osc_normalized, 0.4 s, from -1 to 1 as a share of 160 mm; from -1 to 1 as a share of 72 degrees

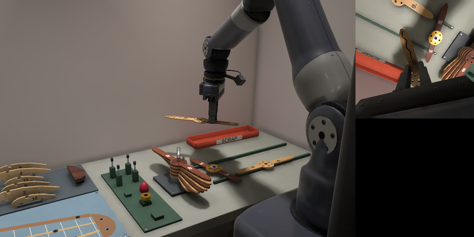R 563 -70 148, 2 1 -100, -68 73 -1, 19. Base. Camera -277 539 476, 83 -47 -30, -50 -87 0

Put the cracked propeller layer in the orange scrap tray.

[0.342, -0.474, -0.007, -0.012, -0.011, 0.195, 0.75, 0.000, 0.000, 0.000]
